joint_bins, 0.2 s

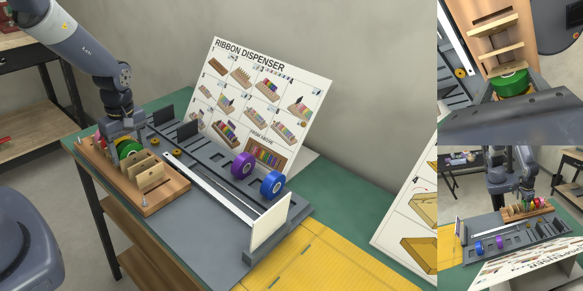R joints -17 38 103 -4 40 110, 432 104 74, 0 -5 -100, -100 0 0, 73. Torso joints 539. Base. Camera 121 -549 637, 55 56 -61, 72 -70 1

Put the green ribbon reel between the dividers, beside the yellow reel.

128 124 128 128 132 128 148 128 128 128 128
